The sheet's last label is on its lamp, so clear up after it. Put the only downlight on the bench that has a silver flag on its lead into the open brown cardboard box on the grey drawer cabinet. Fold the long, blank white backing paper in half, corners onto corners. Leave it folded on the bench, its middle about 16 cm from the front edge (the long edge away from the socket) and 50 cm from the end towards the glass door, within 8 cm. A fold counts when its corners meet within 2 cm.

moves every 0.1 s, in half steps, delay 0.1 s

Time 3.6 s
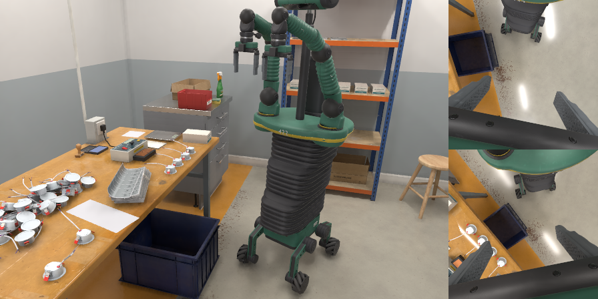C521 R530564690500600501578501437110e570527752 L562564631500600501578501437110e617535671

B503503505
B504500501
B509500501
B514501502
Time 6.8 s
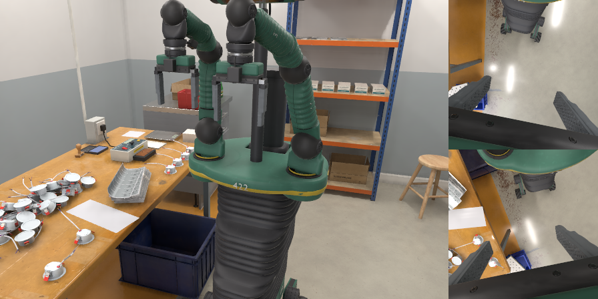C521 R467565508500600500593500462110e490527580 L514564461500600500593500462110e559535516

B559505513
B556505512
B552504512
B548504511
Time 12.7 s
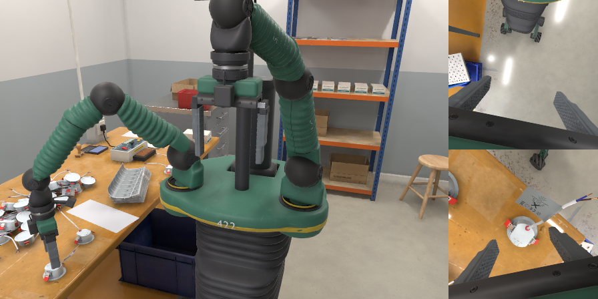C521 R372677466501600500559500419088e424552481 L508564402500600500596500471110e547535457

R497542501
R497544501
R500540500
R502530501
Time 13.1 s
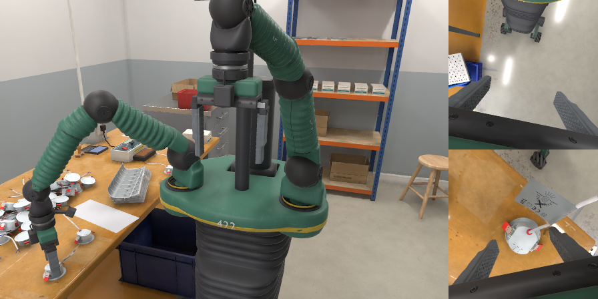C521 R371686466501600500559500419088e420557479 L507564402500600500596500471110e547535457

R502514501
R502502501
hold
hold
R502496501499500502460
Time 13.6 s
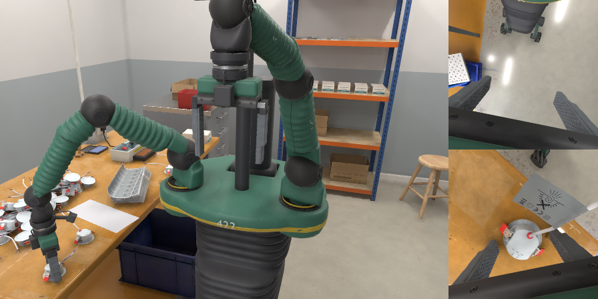C521 R371690466501600500559500419088e418560479 L508564402500600500596500471110e547535457

R502496501499500502460
R503496502500500500460
R503496502500500500460
R502496501500500500460
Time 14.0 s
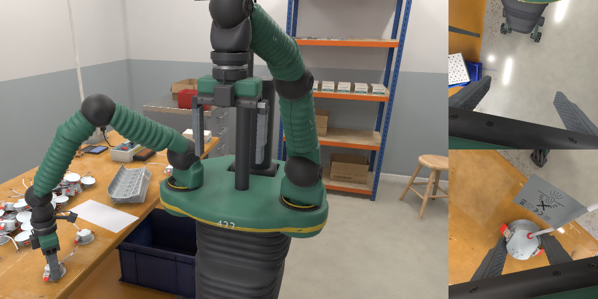C521 R371690466500600500559500419052e418560479 L508564402500600500596500471110e547535457

R502496501500500500490
R502488501500500500490
R502474501500500500490
R502448501
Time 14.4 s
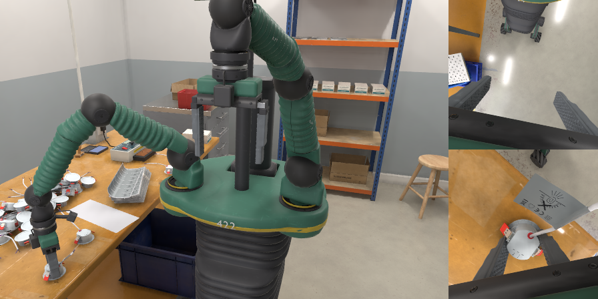C521 R371689466500600500559500419051e418559479 L507564402500600500596500471110e547535457

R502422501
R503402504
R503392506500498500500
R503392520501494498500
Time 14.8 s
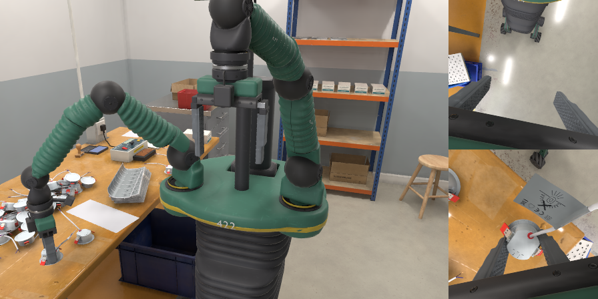C521 R370672467500600500559500419051e425551482 L508564402500600500596500471110e547535457

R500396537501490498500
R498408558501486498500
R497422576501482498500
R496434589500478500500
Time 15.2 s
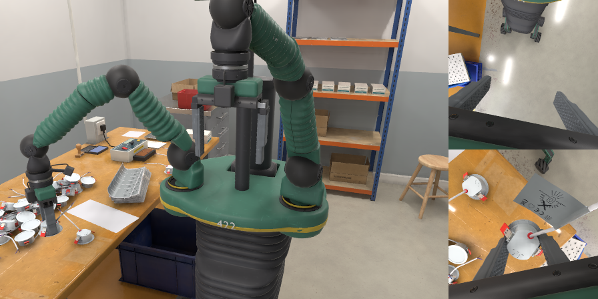C521 R370652475500600500566500425051e433541490 L508564402500600500596500471110e547535457

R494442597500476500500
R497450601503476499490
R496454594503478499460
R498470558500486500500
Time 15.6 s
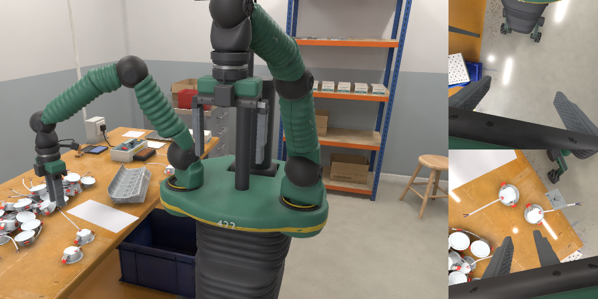C521 R369641495500600500578500437029e437536500 L508564402500600500596500471110e547535457

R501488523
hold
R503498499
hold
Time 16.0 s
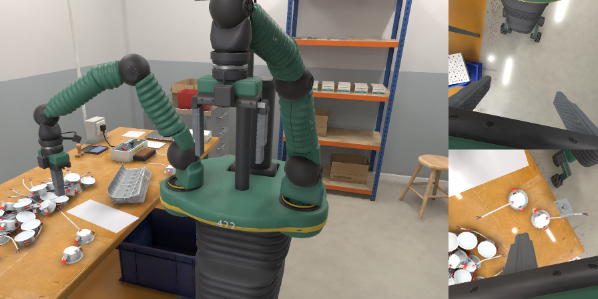C521 R368639500500600500580500440000e438535503 L508564402500600500596500471110e547535457

hold
R507508495500508500540
R513522484500516500540
R519536474500524500540
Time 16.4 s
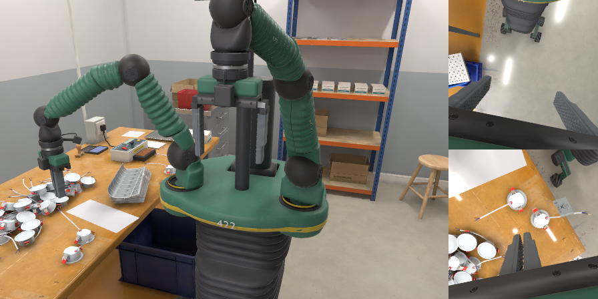C521 R369640499500600500578500437012e438535503 L508564402500600500596500471110e547535457

R521546466500530500540
R525554463500534500540
R525558463499536502530
R523568467499532502500
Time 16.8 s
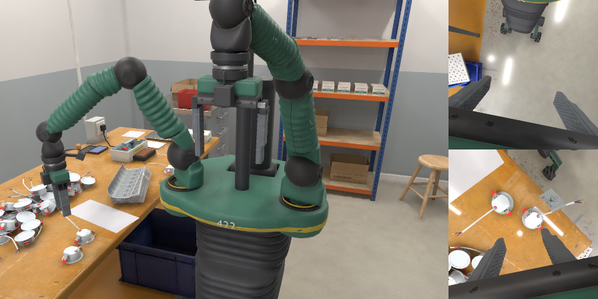C521 R373651492500600500562500422070e437537499 L508564402500600500596500471110e547535457

R520580472500526500500
R514588483500518500500
R508588490
R504582497499502502500
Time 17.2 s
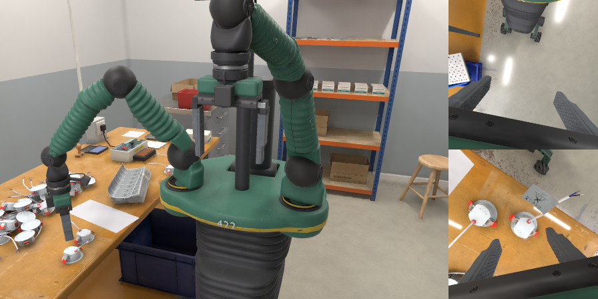C521 R376669487501600501548500412078e430542492 L508564402500600500596500471110e547535457

R503572502
R503558504499500502500
R502546501
R502536501
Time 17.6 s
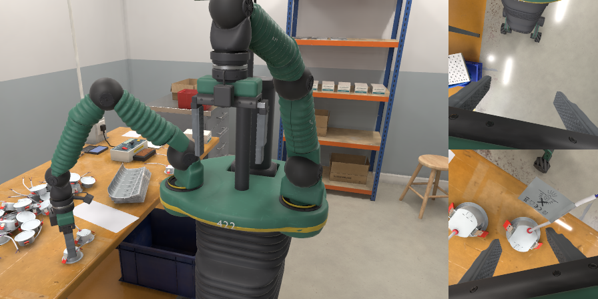C521 R376684487500600501547500412078e421550489 L507564402500600500596500471110e547535457

R500528500
R502514501
hold
hold
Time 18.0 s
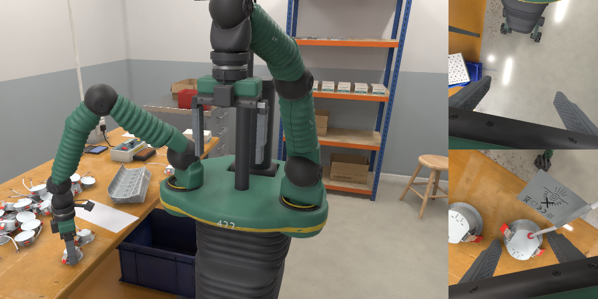C521 R376690487500600500547500412078e417555489 L507564402500600500596500471110e547535457

R502496501
hold
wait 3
R501496503
hold
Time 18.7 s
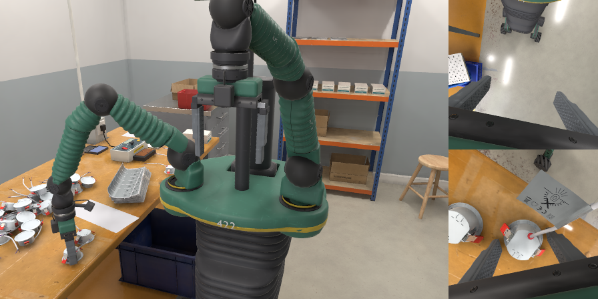C521 R376690487500600500547500412078e417555489 L508564402500600500596500471110e547535457

hold
hold
R503496502500500500460
R503496502500500500460
R502496501500500500460
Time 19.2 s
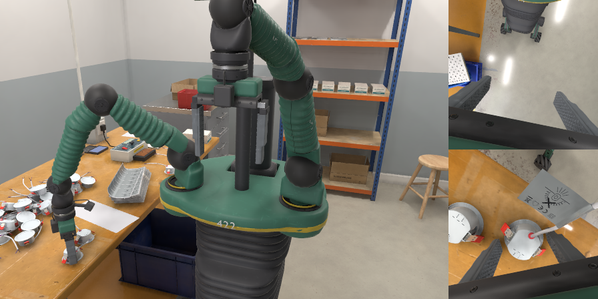C521 R376690487500600500547500412070e417555489 L508564402500600500596500471110e547535457

R502496501500500500460
R502498501500500500490
R502498501500500500490
R502488501500500500490
R502472501
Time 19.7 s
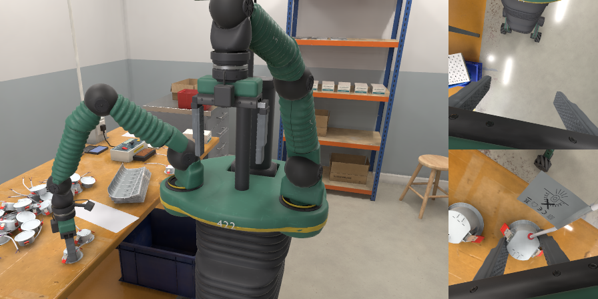C521 R376690487500600500547500412051e417555489 L508564402500600500596500471110e547535457

R502444501
R503416499
R503396502
R501388510500502500500
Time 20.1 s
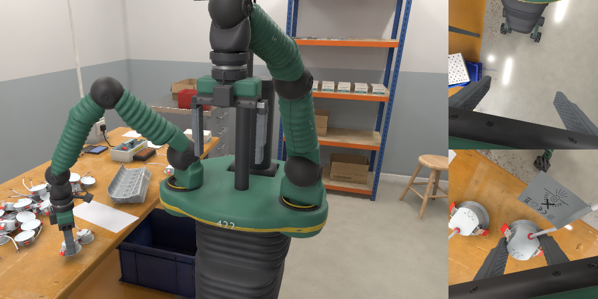C521 R376680487500600500547500412051e423548490 L507564402500600500596500471110e547535457

R501388523500506500500
R496394541501510498500
R492404560501516498500
R489416578501520498500
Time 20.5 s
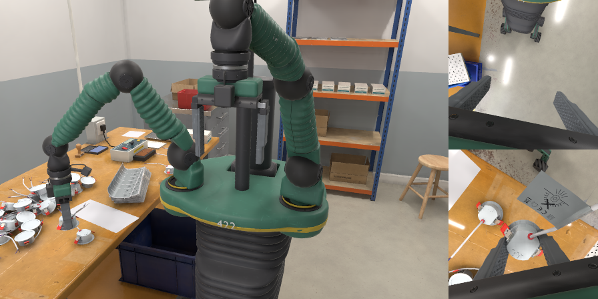C521 R376657491499600500544500410051e436538496 L508564402500600500596500471110e547535457

R488428592501522498500
R487436598500524500500
R486440600500526500500
R486440600500526500500
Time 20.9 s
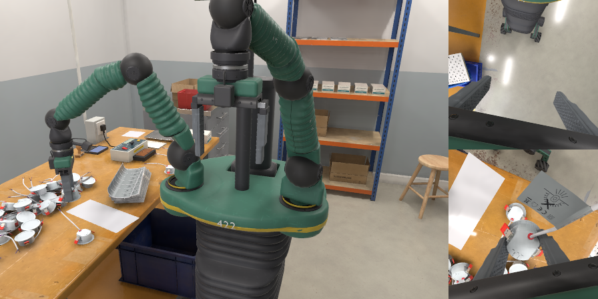C521 R373642509500600500529500404051e441534503 L508564402500600500596500471110e547535457

R486440600501526498500
R487440598502526501500
R487440598502524501500
R487440598500524500500
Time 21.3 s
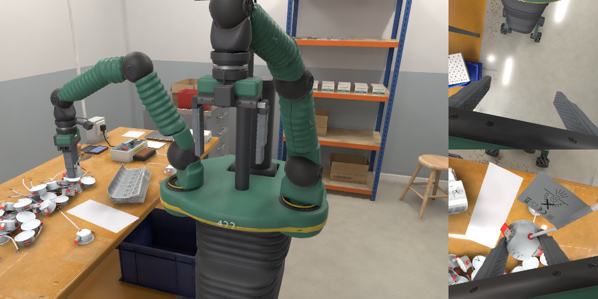C521 R369628532500600500508500400051e439534509 L507564402500600500596500471110e547535457

R486440600500524500500
R486442600500526500500
R488444596502526501500
R488446592502524501500
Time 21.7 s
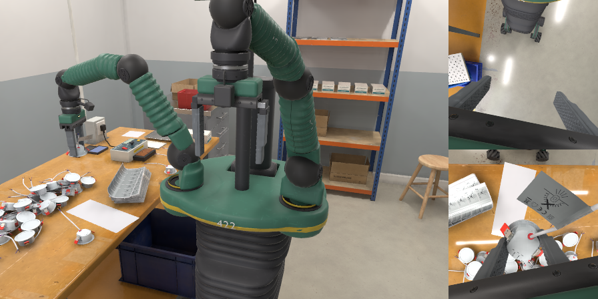C521 R366617550500600499493499400051e434537514 L508564402500600500596500471110e547535457

R492454576500518500500
R493468553500512500500
R497482530502508501500
R500490512
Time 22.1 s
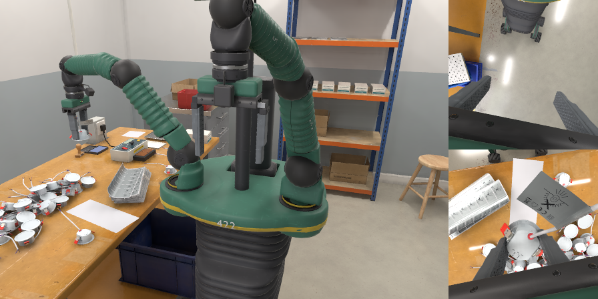C521 R363608566500600500479500402051e427542520 L508564402500600500596500471110e547535457

hold
hold
hold
hold
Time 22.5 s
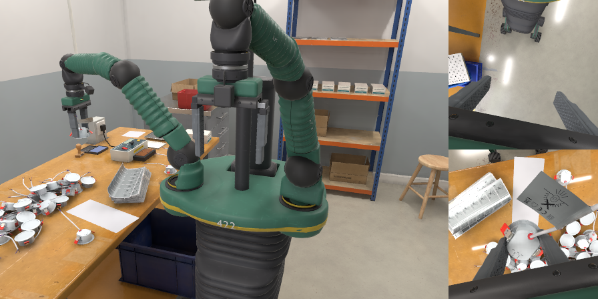C521 R363608567500600501477500403051e426542521 L508564402500600500596500471110e547535457

B498500500
B494500500
B489501500
B484501500
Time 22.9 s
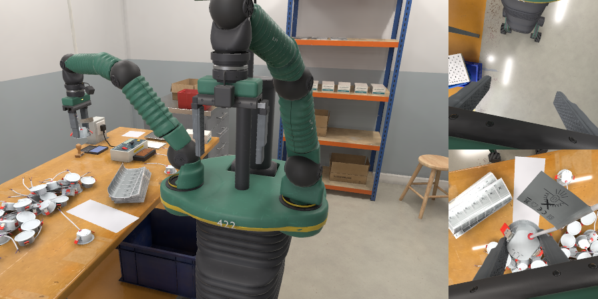C521 R363608568500600501477501403051e427542522 L508564403500600500596500471110e547535458

B480501500
R504496505 B476501500
B471502500
B467502500
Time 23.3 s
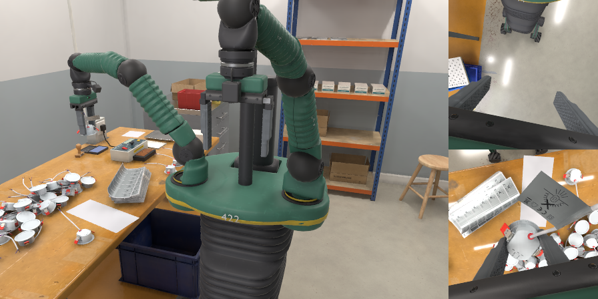C521 R367608578500600501477501403051e430542530 L511564412500600500596500471110e550535466

B464502500
B460502500
B455502500
B452502500
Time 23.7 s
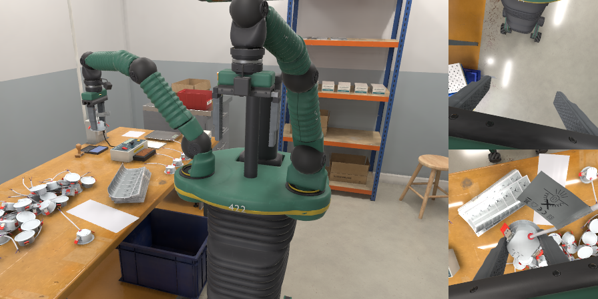C521 R373608593500600501477501403051e435542545 L517564428500600500596500471110e556535481

B449503500
B445503500
B442503500
B440503500
